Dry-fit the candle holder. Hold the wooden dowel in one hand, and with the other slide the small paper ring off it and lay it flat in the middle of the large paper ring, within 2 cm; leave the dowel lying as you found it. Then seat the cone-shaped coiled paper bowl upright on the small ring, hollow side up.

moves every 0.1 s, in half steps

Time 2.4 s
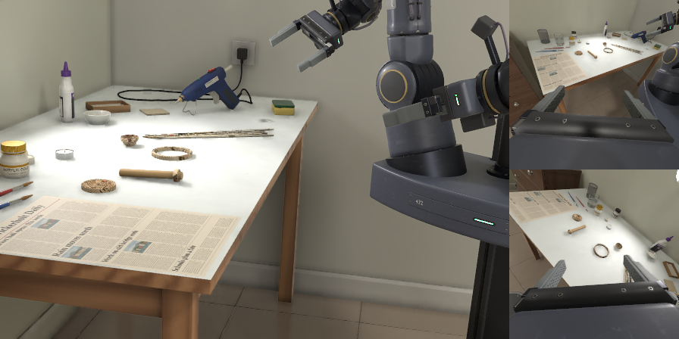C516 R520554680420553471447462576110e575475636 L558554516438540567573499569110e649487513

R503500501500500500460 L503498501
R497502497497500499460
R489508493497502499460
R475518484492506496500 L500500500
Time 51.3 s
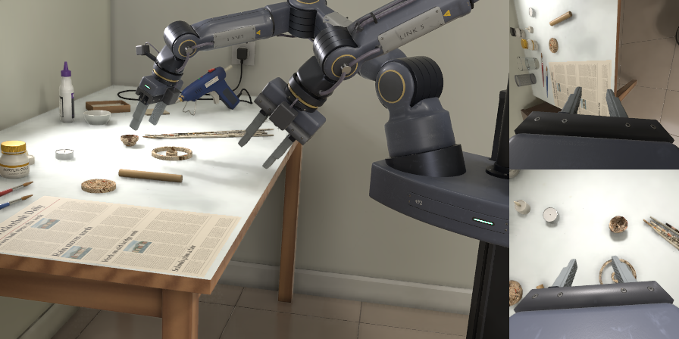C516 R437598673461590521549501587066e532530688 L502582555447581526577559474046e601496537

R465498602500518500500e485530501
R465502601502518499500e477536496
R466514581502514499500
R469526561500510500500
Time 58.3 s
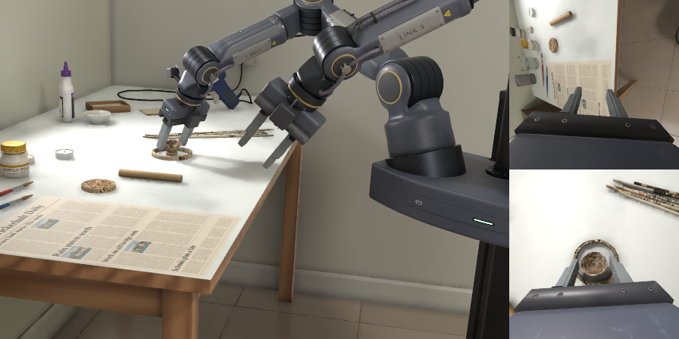C516 R454611678468589532571500570062e537528691 L502582555447581526577559474046e601496537

hold
R502492499
R504482499
R507464497
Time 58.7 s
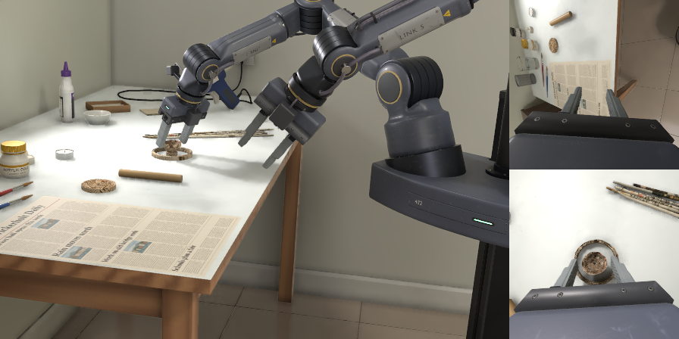C516 R454609677468589532571500570062e537527691 L502582555447581526577559474046e601496537

R511444494
R513424489
R517406483e525448487
R521408482e527452486
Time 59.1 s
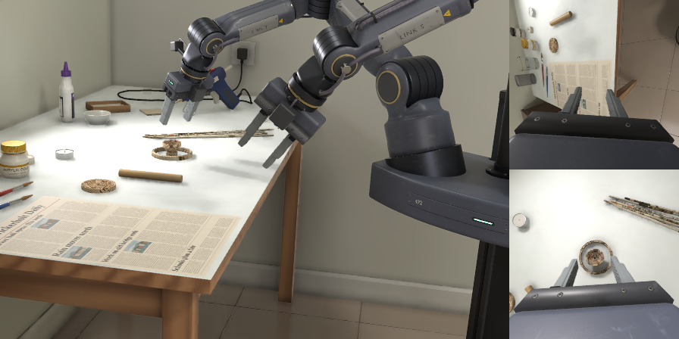C516 R457593675468589532571500570062e542518689 L502582555447581526577559474046e601496537

R519418482e524458485
R517438487e519468487
R512458491
R509476495
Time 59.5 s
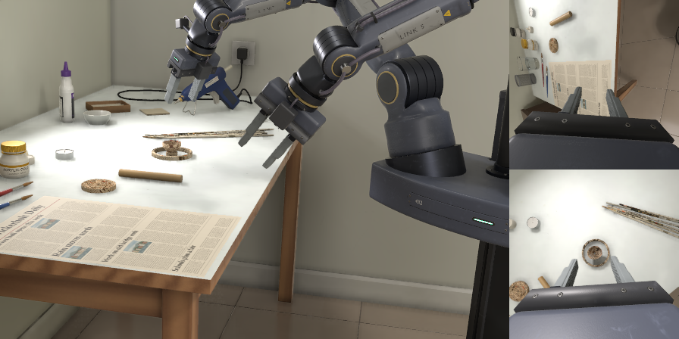C516 R459582672468589532571500570062e547510686 L502582555447581526577559474046e601496537

hold
hold
R503498501
hold
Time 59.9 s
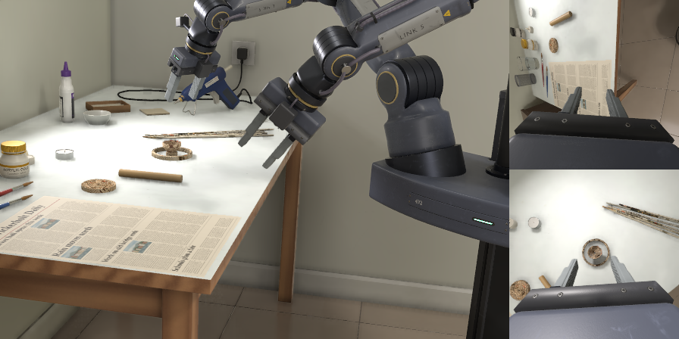C516 R459581672468589532571500570062e547510686 L502582555447581526577559474046e601496537

hold
hold
hold
hold
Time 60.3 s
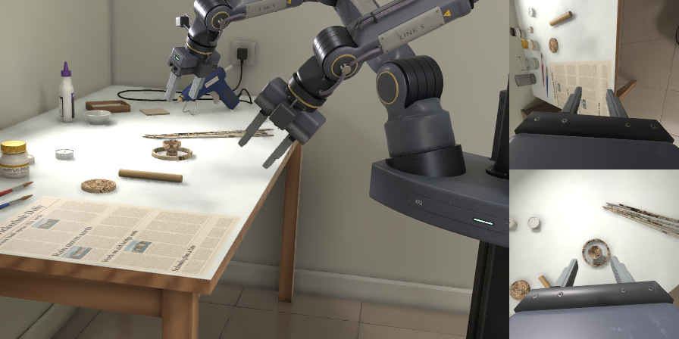C516 R459581672468589532571500570062e547510686 L502582555447581526577559474046e601496537

done
